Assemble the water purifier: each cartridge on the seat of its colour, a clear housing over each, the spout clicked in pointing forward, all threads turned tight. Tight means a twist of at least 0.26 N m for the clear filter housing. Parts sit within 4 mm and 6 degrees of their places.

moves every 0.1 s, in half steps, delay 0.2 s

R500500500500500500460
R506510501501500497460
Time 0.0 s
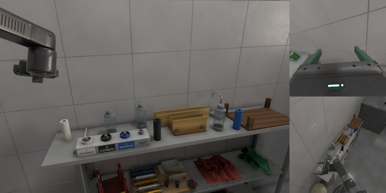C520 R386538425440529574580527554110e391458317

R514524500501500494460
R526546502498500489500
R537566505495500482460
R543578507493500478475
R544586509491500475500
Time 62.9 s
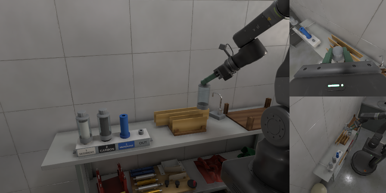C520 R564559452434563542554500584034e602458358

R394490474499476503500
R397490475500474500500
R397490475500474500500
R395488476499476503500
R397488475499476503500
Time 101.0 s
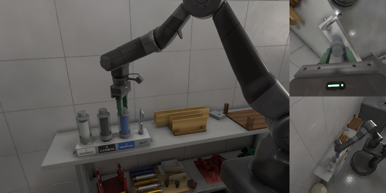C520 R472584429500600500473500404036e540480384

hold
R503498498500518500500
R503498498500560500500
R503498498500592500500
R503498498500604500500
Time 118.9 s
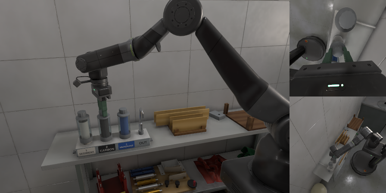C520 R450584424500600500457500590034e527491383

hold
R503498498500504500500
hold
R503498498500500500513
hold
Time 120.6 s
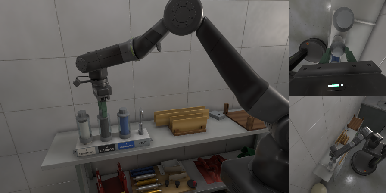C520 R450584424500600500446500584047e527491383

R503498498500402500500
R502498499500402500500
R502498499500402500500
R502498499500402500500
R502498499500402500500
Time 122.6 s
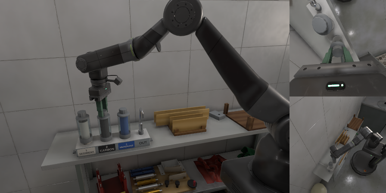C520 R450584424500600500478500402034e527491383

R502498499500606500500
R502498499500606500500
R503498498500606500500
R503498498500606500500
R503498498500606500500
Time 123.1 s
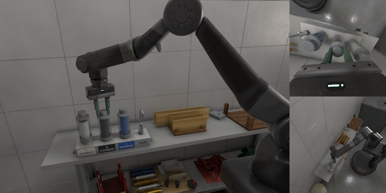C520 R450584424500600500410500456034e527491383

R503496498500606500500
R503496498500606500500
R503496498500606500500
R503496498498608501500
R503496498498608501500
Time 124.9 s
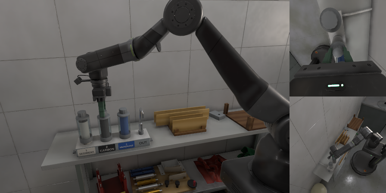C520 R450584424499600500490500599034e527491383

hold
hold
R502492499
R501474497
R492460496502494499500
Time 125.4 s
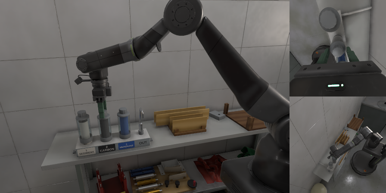C520 R450584424499600500492500600057e527491383

R473460492502484499500
R452468489500476500500
R441478487500470500500
R438486486500470500500
R440494485500470500500
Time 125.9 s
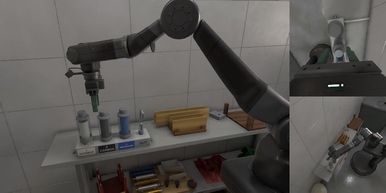C520 R441575422500600500476500597057e522496382

R450504485500476500500
R470518491500486500500
R488522496499478503500
R499512498499440503500
R503504501500406500500
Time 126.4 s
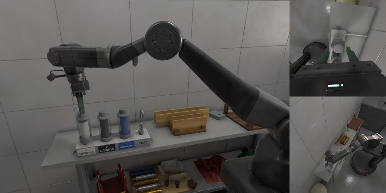C520 R429578419500600500454500589057e513507381

R502502499500394500500
R502502499500392500500
R503500498500390500500
R503500498500390500500
R502500499500392500500
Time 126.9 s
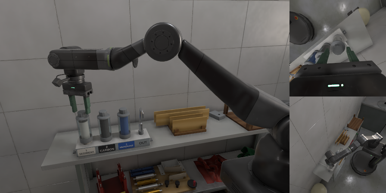C520 R429579419500600500401500511057e513508382

R503500501500392500500
R503502501500392500500
R503502498500392500500
R503500498500392500500
R502500499500392500500
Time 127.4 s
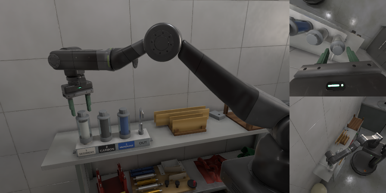C520 R429580419500600500432500427057e513508382

R502500499500392500500
R502502499500392500500
R503500498501392502500
R504500499501392502500
R503500501500392500500
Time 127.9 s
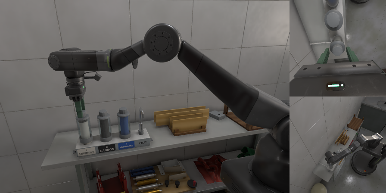C520 R429581419500600500538500408057e513508382

R502502499500392500500
R502502499500392500500
R502500499500392500500
R502500499500392500500
R502500499501392502500
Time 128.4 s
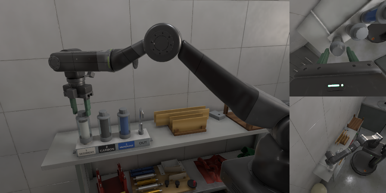C520 R429581419500600500597500476057e513508382

R503500498501392502500
R503500498500390500500
R502502499500390500500
R503502501500410500500
R504498499500452500500
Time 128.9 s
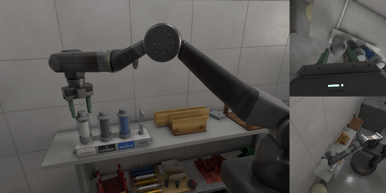C520 R429582419500600500562500579057e513508382

hold
R502498499
hold
R502498499500500500471
hold
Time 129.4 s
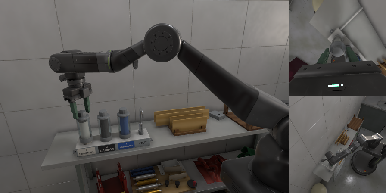C520 R429582419500600500544500590057e513508382

hold
hold
hold
hold
R503498498500518500493
R503498498500560500504
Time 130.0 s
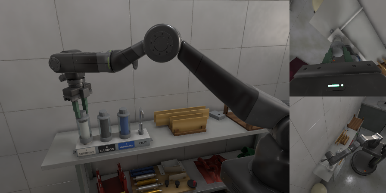C520 R429582419500600500543500590034e513508382

R503498498500594500500
R502498499500608500500
R502498499500610500500
R503498498500608500500
R503498498500608500500
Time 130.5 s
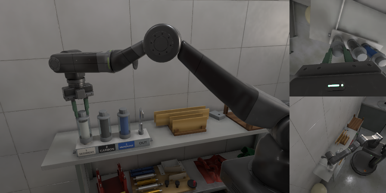C520 R429582419500600500588500548034e513508382

R503498498500610500500
R503498498500610500500
R503498498500610500500
R503498498500608500500
R503498498500608500500
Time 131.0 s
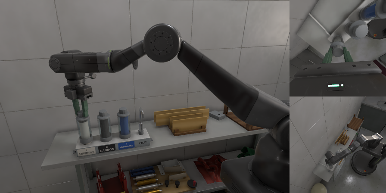C520 R429583419500600500579500439034e513508382

R503498498500610500500
R503498498500610500500
R503498498500608500500
R503498498500608500500
R503498498500610500500
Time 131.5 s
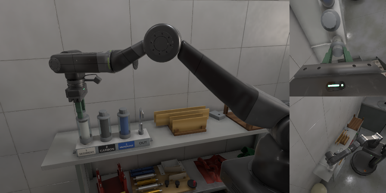C520 R429583419500600500498500400034e513508382

R503498498500610500500
R503498498500608500500
R503498498500608500500
R503498498500610500500
R503498498500610500500
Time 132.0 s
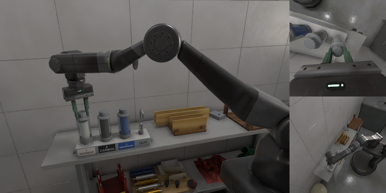C520 R429583419500600500408500461034e513508382

R503498498500610500500
R503498498500610500500
R503498498500608500500
R503498498500608500500
R503498498500610500500
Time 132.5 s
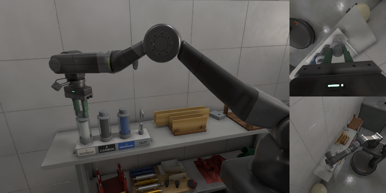C520 R429583419500600500415500552034e513508382

R503498498500610500500
R503498498500592500500
R502498499500548500500
hold
R502498499500502500500
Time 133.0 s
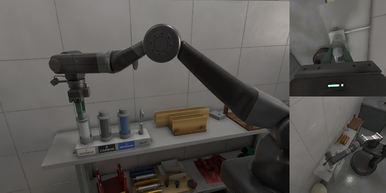C520 R429583419500600500501500600034e513509382

hold
hold
R502498499500500500513
hold
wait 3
R503498498
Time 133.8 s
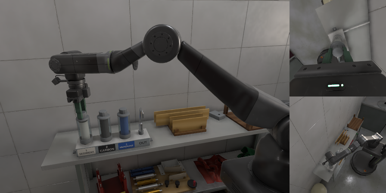C520 R429583419500600500503500600047e513509382

R503498498500482500500
R503498498501440502500
R502498499500404500500
R502496499500392500500
R503500501500392500500
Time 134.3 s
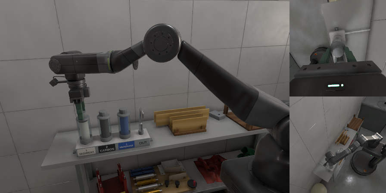C520 R429583419500600500473500596047e513508382

R504498499500392500500
R503498498500390500500
R502498499500390500500
R502498499500392500500
R502498499500392500500
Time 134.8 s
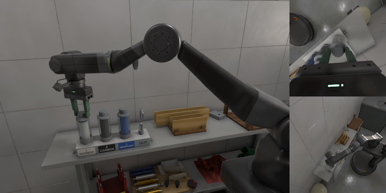C520 R429583419500600500401500514047e513508382

R503498498500390500500
R504498499500390500500
R503498501500392500500
R502498499500392500500
R502498499500390500500
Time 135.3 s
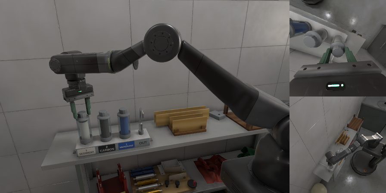C520 R429583419500600500438500422047e513508382

R502498499500390500500
R502498499500392500500
R503498498500392500500
R503498498500390500500
R502498499501390502500
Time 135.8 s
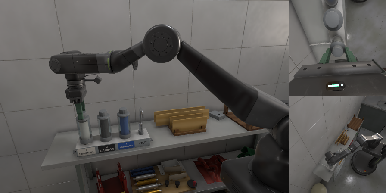C520 R429583419500600500537500407047e513509382

R502498499501392502500
R504496499500392500500
R504498499500390500500
R502498499500390500500
R502498499500392500500
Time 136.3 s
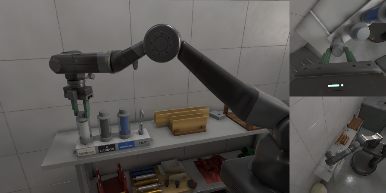C520 R429583419500600500599500486047e513508382

R502498499501392502500
R502498499501390502500
R503498498500390500500
R502498499500408500500
R503498501500452500500
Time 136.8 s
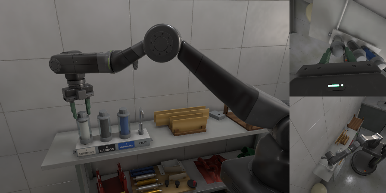C520 R429583419500600500570500572047e513508382

hold
hold
R502498499500500500480
hold
hold
hold
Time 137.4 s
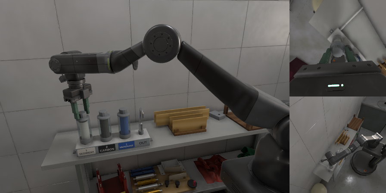C520 R429583419500600500543500590047e512509382

hold
hold
R503498498501518502500
R503498498501560502500
R503498498500594500500
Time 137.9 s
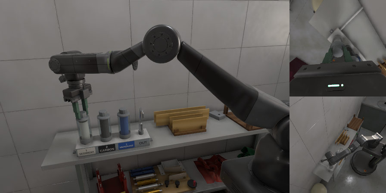C520 R429583419500600500544500590034e512509382

R503498498500608500500
R503498498500610500500
R503498498500608500500
R503498498500608500500
R503498498500610500500
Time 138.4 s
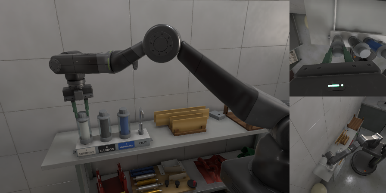C520 R429583419500600500598500518034e513508382

R503498498500610500500
R503498498500608500500
R503498498500608500500
R502498499500610500500
R502498499500610500500
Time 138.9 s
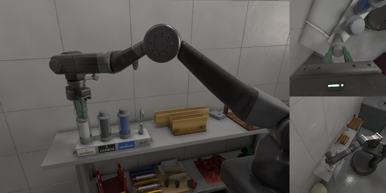C520 R429584419500600500565500424034e513508382

R503498498500610500500
R503498498500608500500
R503498498500608500500
R503498498500610500500
R502498499500610500500
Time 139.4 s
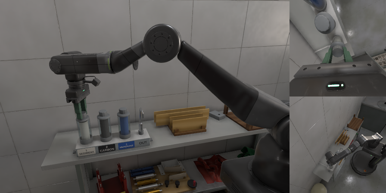C520 R429584419500600500467500405034e513508382

R502498499500608500500
R503498498500608500500
R503498498500610500500
R503498498500610500500
R503498498500610500500
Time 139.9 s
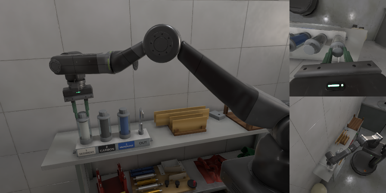C520 R429584419500600500402500481034e513508382

R503498498500608500500
R503498498500608500500
R503498498500610500500
R503498498500610500500
R503498498500608500500
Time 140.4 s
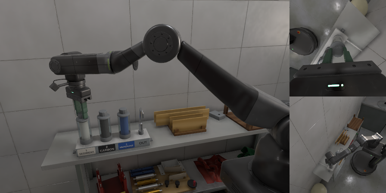C520 R429584419500600500427500568034e513509382

R503498498500592500500
R503498498500550500500
hold
hold
R503498498500500500513
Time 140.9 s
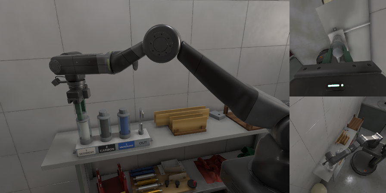C520 R429584419500600500503500600034e513509382

hold
hold
hold
hold
hold
R502498499500496500500
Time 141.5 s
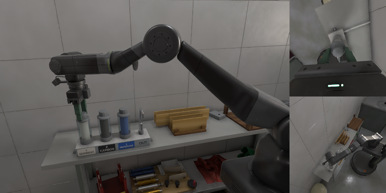C520 R429584419500600500503500600047e513509382

R502498499500466500500
R502498499500426500500
R503498501500406500500
R503498501500402500500
R502498499500402500500
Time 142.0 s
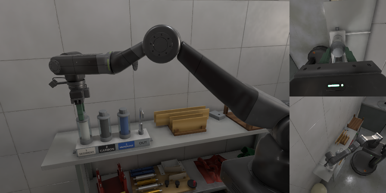C520 R429584419500600500458500591047e512509382

R503498498500402500500
R503498498500402500500
R502496499498402501500
R502498499498400501500
R503498501500400500500
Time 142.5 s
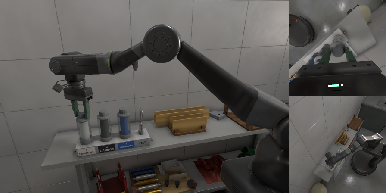C520 R429584419500600500402500519047e512509382

R503498501500402500500
R503498498500402500500
R503498498501402502500
R502498499501402502500
R502498499500402500500
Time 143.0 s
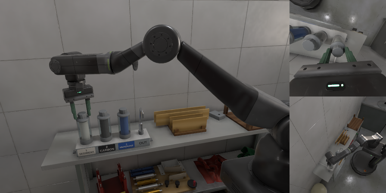C520 R429584419500600500421500438047e512509382

R502498499500404500500
R502498499500436500500
R504498499500476500500
hold
R502496499500500500481
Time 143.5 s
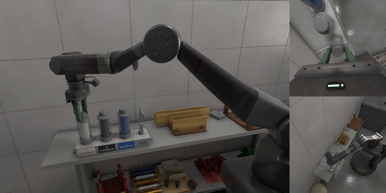C520 R429584419500600500485500401047e513509382

hold
hold
hold
hold
hold
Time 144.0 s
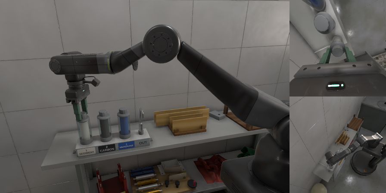C520 R429584419500600500486500401041e512509382

R503498498500502500500
R503498498500536500493
R503500498500580500504
R503500498500602500500
R503498498500606500500
